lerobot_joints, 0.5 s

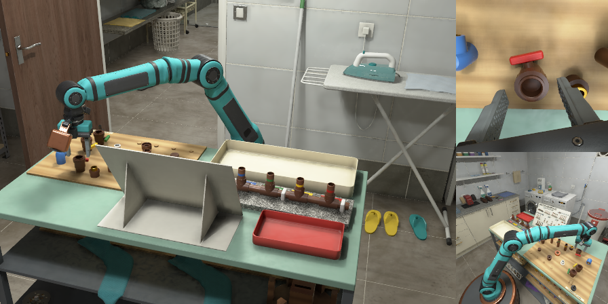R joints 7 26 67 0 87 -52, 909 -111 942, 0 0 -100, -70 71 0, 61. Base. Camera 1664 1472 1811, -61 -65 -46, -73 68 2
{"j1.pos": 7.5, "j2.pos": 26.0, "j3.pos": 66.9, "j4.pos": 0.1, "j5.pos": 86.8, "j6.pos": -52.3, "grip.pos": 55, "forward.pos": 0.0, "left.pos": 0.0, "turn_left.pos": 0.0}

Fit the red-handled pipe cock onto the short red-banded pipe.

{"j1.pos": 7.5, "j2.pos": 26.0, "j3.pos": 70.6, "j4.pos": 0.1, "j5.pos": 83.1, "j6.pos": -52.3, "grip.pos": 55, "forward.pos": 0.0, "left.pos": 0.1, "turn_left.pos": 0.0}
